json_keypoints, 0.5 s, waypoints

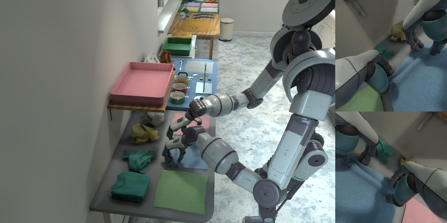R 613 -62 772, 1 -1 -100, 98 18 0, 31, tips 21 32 153, 30 84 154, 6 83 155. L 610 98 769, 0 1 -100, -99 16 0, 30, tips 21 -32 153, 30 -83 154, 6 -83 155. Base. Camera 456 1285 1892, 13 -82 -56, -99 -15 -1
{"right": {"points": [612.5, -61.4, 892.4, 588.4, -66.9, 772.3, 638.1, -57.7, 772.5], "thumb": [21.4, 32.4, 153.0], "index": [30.0, 83.7, 154.4], "middle": [5.8, 83.1, 154.7]}, "left": {"points": [610.0, 97.2, 889.3, 585.3, 102.0, 769.3, 635.0, 93.8, 769.4], "thumb": [21.4, -32.4, 153.0], "index": [29.6, -83.3, 154.2], "middle": [5.9, -83.1, 154.6]}, "base": [0.0, 0.0, 0.000]}

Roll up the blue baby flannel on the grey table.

{"right": {"points": [611.5, -61.5, 914.9, 585.7, -67.3, 794.7, 638.8, -57.5, 795.0], "thumb": [21.4, 30.4, 153.0], "index": [30.0, 83.9, 154.5], "middle": [5.8, 85.1, 154.7]}, "left": {"points": [609.9, 96.8, 911.2, 583.3, 101.9, 791.1, 636.9, 93.1, 791.2], "thumb": [21.4, -30.4, 153.0], "index": [29.6, -85.3, 154.2], "middle": [5.9, -85.1, 154.6]}, "base": [-0.1, 0.0, 0.000]}
